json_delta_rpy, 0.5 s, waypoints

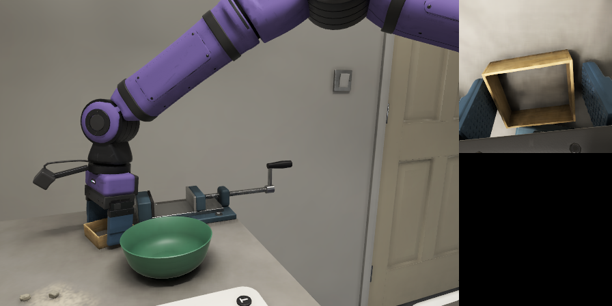R 706 577 928, -5 10 -99, 93 37 -1, 86. Camera 129 556 1176, 92 -34 -21, -34 -94 0

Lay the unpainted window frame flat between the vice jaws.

{"arm": {"position": {"x": 0.4, "y": 0.3, "z": 11.0}, "rotation": {"roll": -0.1, "pitch": 0.1, "yaw": 0.0}, "grip": 0.63}}
